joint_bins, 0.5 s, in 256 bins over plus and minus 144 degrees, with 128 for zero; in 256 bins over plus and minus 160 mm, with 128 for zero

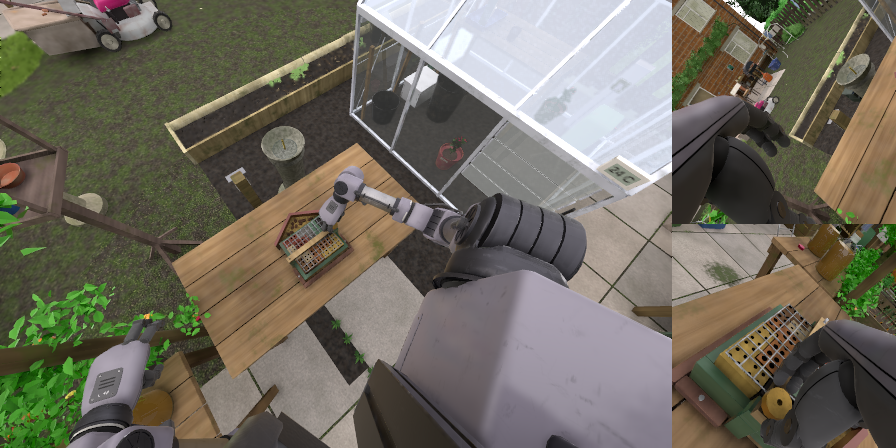R joints -6 27 96 62 -81 -80, 356 -326 119, 1 -1 -100, 18 98 -1, 35, tips 15 22 125, 23 72 126, 5 72 126, -11 40 66, -27 38 59. L joints 11 5 135 31 -96 -34, 480 200 422, 34 -2 -94, -63 74 -24, 72, tips 15 -4 124, 24 -90 126, 5 -90 125, -11 -40 66, -27 -38 59. Torso joints 667. Base. Head -60 69. Camera 188 -49 954, 18 -31 -93, -87 -50 0

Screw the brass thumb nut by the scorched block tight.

138 121 118 118 106 99 59 128 133 128 127 121 128 128 122 128 128 128 128 128 128 128 128 128 128 128 128 128 190 128 128 128 128 128 128 128 128 128 128 128 128 128 128 128 128 128 128 128 128 128
